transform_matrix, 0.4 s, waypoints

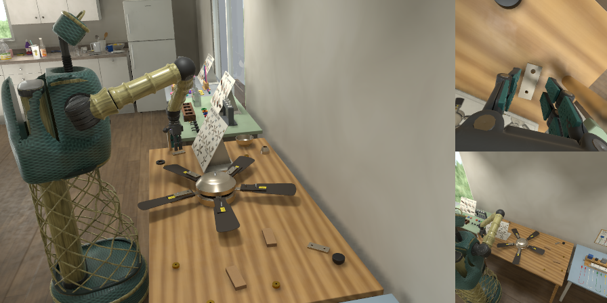R 592 154 814, 0 0 -100, -5 100 0, 48. Base. Camera 1 -2060 1708, 36 85 -39, 91 -40 -4
matrix: -0.999 -0.050 0.002 0.592 -0.050 0.999 0.001 0.154 -0.002 0.000 -1.000 0.814; gripper: 0.048
base: 0.000 0.000 0.000

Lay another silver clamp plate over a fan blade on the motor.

matrix: -0.999 -0.051 -0.002 0.594 -0.051 0.999 0.005 0.153 0.002 0.006 -1.000 0.780
